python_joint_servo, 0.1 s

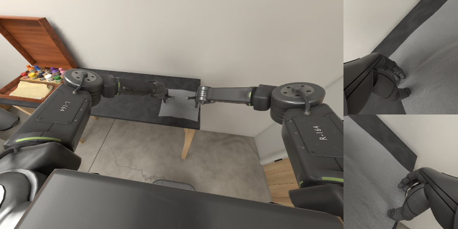R joints 85 19 -118 78 -133 49 -92, 624 -78 864, 1 0 -100, 100 -3 1, 49, tips 13 9 105, 18 70 106, 3 71 105, -11 70 103, -23 72 92. L joints 83 26 -117 77 46 -43 79, 631 124 853, 1 0 -100, -100 3 -1, 23, tips 13 -23 104, 18 -55 105, 3 -61 106, -11 -51 102, -23 -52 92. Torso joints 766. Base. Head 8 55. Camera 126 10 1425, 56 8 -82, 14 -99 0
right.servo_j([1.486, 0.339, -2.066, 1.354, -2.326, 0.852, -1.602])
right.gripper.move(0.049)
right.move_thumb(0.013, 0.009, 0.105)
right.move_index(0.018, 0.070, 0.106)
right.move_middle(0.003, 0.071, 0.105)
right.move_ring(-0.011, 0.070, 0.103)
right.move_little(-0.023, 0.072, 0.092)
left.servo_j([1.447, 0.452, -2.037, 1.342, 0.806, -0.744, 1.385])
left.gripper.move(0.023)
left.move_thumb(0.013, -0.023, 0.104)
left.move_index(0.018, -0.055, 0.105)
left.move_middle(0.003, -0.061, 0.106)
left.move_ring(-0.011, -0.051, 0.102)
left.move_little(-0.023, -0.052, 0.092)
torso.move(0.766)
base.move(0.000, 0.000, 0.000)
head.move(0.141, 0.961)

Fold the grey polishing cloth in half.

right.servo_j([1.490, 0.322, -2.065, 1.318, -2.290, 0.849, -1.640])
right.gripper.move(0.055)
right.move_thumb(0.013, 0.005, 0.105)
right.move_index(0.017, 0.073, 0.105)
right.move_middle(0.003, 0.073, 0.105)
right.move_ring(-0.011, 0.073, 0.102)
right.move_little(-0.023, 0.074, 0.091)
left.servo_j([1.442, 0.450, -2.040, 1.337, 0.813, -0.741, 1.381])
left.gripper.move(0.020)
left.move_thumb(0.013, -0.024, 0.105)
left.move_middle(0.003, -0.057, 0.105)
